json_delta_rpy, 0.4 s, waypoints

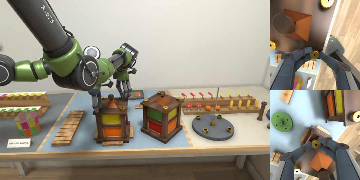R 588 -15 192, -2 -6 -100, -23 -97 6, 15, tips 0 -16 144, 12 16 146, -12 17 146. L 422 -2 190, 5 4 -100, -70 -72 -6, 15, tips 0 17 144, 12 -15 146, -12 -15 146. Base. Camera -34 -633 624, 69 60 -42, 64 -77 -4

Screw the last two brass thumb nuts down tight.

{"right": {"position": {"x": 0.2, "y": 0.3, "z": 0.2}, "rotation": {"roll": 0.5, "pitch": -0.4, "yaw": -10.8}, "grip": 0.00, "thumb": {"thumb_x": 0.0, "thumb_y": 15.5, "thumb_z": -6.9}, "index": {"index_x": 0.0, "index_y": -12.2, "index_z": -4.5}, "middle": {"middle_x": 0.0, "middle_y": -12.3, "middle_z": -4.5}}, "left": {"position": {"x": -1.0, "y": -0.2, "z": 1.1}, "rotation": {"roll": -0.1, "pitch": 0.6, "yaw": -10.4}, "grip": 0.01, "thumb": {"thumb_x": 0.0, "thumb_y": -13.9, "thumb_z": -5.9}, "index": {"index_x": 0.0, "index_y": 10.3, "index_z": -4.0}, "middle": {"middle_x": 0.0, "middle_y": 11.4, "middle_z": -4.3}}, "base": {"forward": 0.1, "left": -0.3, "turn_left": 0.0}}
